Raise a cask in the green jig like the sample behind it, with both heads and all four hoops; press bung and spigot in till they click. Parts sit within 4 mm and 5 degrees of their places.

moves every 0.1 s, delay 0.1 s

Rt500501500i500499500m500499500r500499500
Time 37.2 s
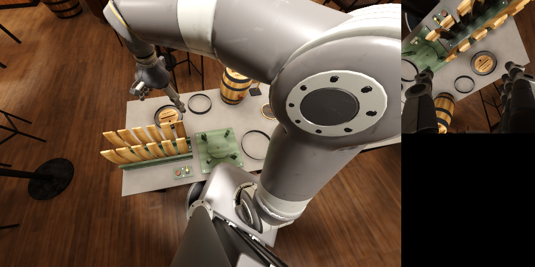C565 R462610337500600500412500547152t500408676i530590678m500590678r470590678e535524273

R504501500t500509500i500491500m500491500r500491500
R509502499t500512500i500488500m500488500r500488500
R520504498t500511499i500489499m500489499r500489499
R532507497t500508499i500490499m500490499r500490499
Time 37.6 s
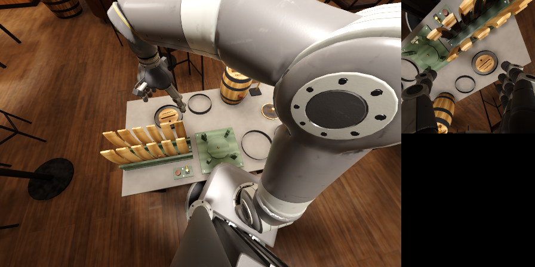C565 R465611336500600500412500547139t500417677i530580679m500580679r470580679e536523272

R543510497t500507500i500489500m500489500r500489500
R550512497t500506500i500488500m500488500r500488500
R553512497t500507500i500488500m500488500r500488500
R553512496t500507499i500488500m500488500r500488500
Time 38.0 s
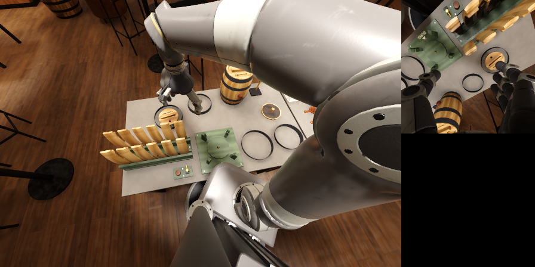C565 R484616335500600500412500547118t500425676i530566678m500566678r470566678e542520262

R553513496t500508499i500488500m500488500r500488500
R553513497500501499500t500509499i500488500m500488500r500488500
R554512498t500510500i500488500m500488500r500488500
R554510500t500510500i500488500m500488500r500488500
